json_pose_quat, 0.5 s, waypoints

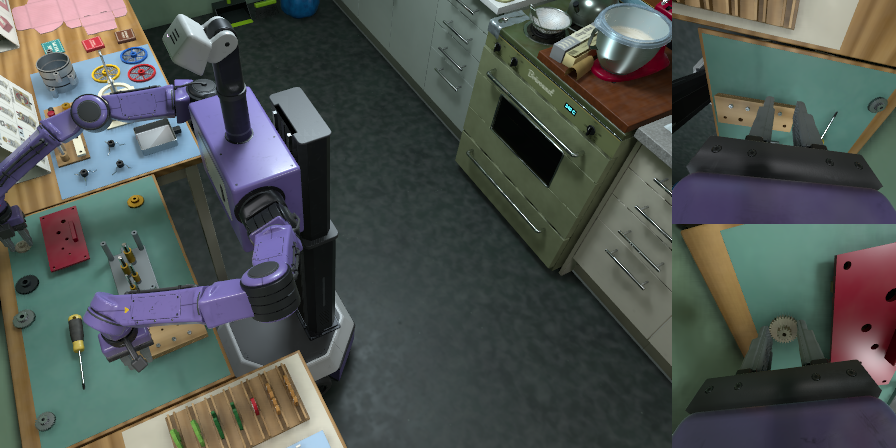R 670 -230 22, 0 0 -100, -100 0 0, 37. L 441 330 140, -1 0 -100, 100 0 -1, 29. Base. Camera 289 988 1309, -28 -54 -79, -90 44 1
{"right": {"position": [0.670, -0.230, 0.022], "rotation": [0.001, 0.707, -0.707, -0.001], "gripper": 0.037}, "left": {"position": [0.441, 0.330, 0.140], "rotation": [0.002, -0.708, -0.706, 0.001], "gripper": 0.029}, "base": [0.000, 0.000, 0.000]}

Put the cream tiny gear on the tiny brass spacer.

{"right": {"rotation": [0.002, 0.706, -0.708, 0.001], "gripper": 0.000}, "left": {"position": [0.441, 0.329, 0.139]}}
